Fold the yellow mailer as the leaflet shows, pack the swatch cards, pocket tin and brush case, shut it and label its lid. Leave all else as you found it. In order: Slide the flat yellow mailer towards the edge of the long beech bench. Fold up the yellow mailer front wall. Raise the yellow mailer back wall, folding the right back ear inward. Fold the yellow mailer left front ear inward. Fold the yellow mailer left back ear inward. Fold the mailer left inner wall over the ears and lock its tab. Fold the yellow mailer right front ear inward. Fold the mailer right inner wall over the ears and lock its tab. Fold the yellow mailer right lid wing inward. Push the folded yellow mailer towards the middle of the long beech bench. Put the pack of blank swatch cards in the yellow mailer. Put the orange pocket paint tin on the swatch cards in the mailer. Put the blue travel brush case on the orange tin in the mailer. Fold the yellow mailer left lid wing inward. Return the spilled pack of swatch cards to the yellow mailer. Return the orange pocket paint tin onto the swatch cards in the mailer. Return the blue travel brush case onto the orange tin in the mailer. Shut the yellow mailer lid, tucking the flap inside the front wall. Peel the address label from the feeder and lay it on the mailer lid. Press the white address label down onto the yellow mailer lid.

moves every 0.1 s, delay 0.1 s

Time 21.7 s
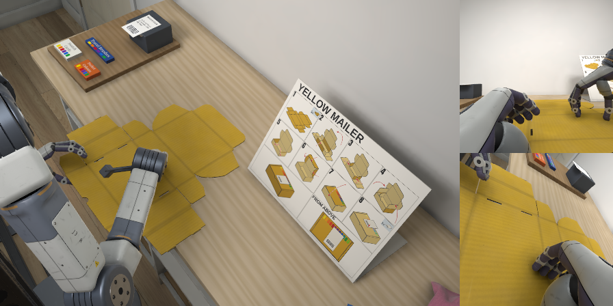C550 R447752440500600500483500598055t517511625i521581625m504581625r488582622l473584609e444697337 L396747449584553492456559432068t514496624i521414626m504414626r488413622l472411609e292679423

L532482512491512518500t503493501
L535488510494510519500t504491501
R502515495497500500500t496502500m500501501 L537494508496508520500t504490501
Rt495502499 L538500506499504522500t504489501
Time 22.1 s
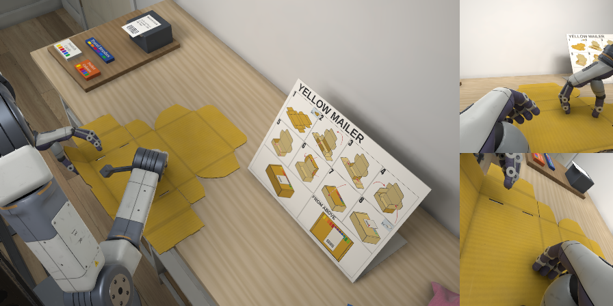C550 R448752441500600500483500599054t517512625i521581625m504581625r488582622l473584609e444697337 L406741452566569471433537436070t513498624i521414626m504414626r488413622l472411609e287680440

L537507504503500524500t503489501
Rt495502499 L536512501506497525500t503488500e545532483
R502514495t496502500 L533517500507497526500t503486500e551532487
L528517501507497522500t503486500e548527496
